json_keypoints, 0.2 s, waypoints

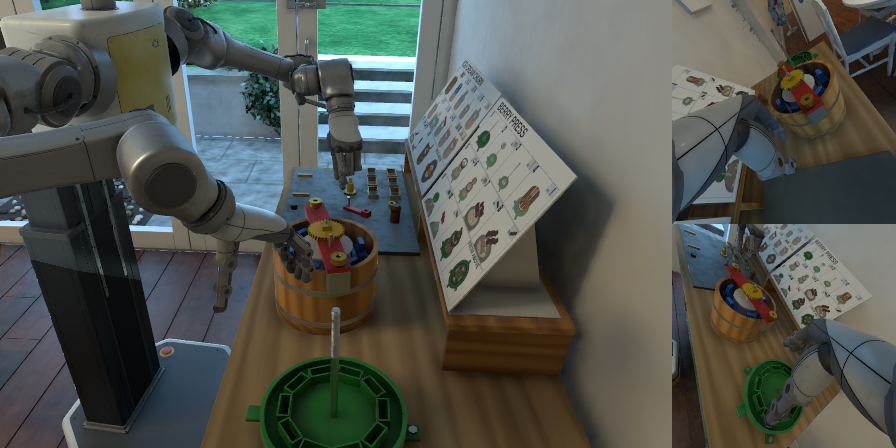R 461 -408 1056, 0 0 -100, 68 73 0, 104, tips 9 -10 133, 25 112 135, 6 113 135, -11 113 131. L 511 80 999, 1 0 -100, -37 93 -1, 19, tips 15 -26 134, 17 -76 135, 7 -47 80, -11 -43 71. Base. Camera 637 -931 1463, -11 86 -50, 99 14 2
{"right": {"points": [461.2, -408.9, 1176.2, 418.9, -453.6, 1056.0, 503.5, -363.3, 1056.4], "thumb": [8.7, -10.1, 133.0], "index": [24.9, 112.3, 134.9], "middle": [6.5, 112.7, 135.3], "ring": [-11.4, 113.2, 131.3]}, "left": {"points": [509.1, 79.8, 1119.3, 503.2, 97.7, 999.2, 517.9, 61.3, 999.4], "thumb": [14.5, -26.0, 134.2], "index": [16.5, -76.0, 135.2], "middle": [6.9, -46.9, 80.1], "ring": [-10.7, -43.3, 71.0]}, "base": [0.0, 0.0, 0.000]}

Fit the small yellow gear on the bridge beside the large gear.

{"right": {"points": [461.4, -409.6, 1175.9, 419.3, -454.1, 1055.6, 503.9, -363.8, 1056.2], "thumb": [8.8, -9.9, 133.1], "index": [24.9, 112.2, 134.9], "middle": [6.5, 112.7, 135.4], "ring": [-11.4, 113.0, 131.4]}, "left": {"points": [507.8, 147.8, 1102.6, 502.1, 165.8, 982.5, 516.6, 129.8, 982.7], "thumb": [14.8, -26.0, 134.2], "index": [16.4, -75.9, 135.2], "middle": [6.8, -46.7, 79.8], "ring": [-10.7, -43.3, 70.5]}, "base": [0.2, -0.5, 0.001]}
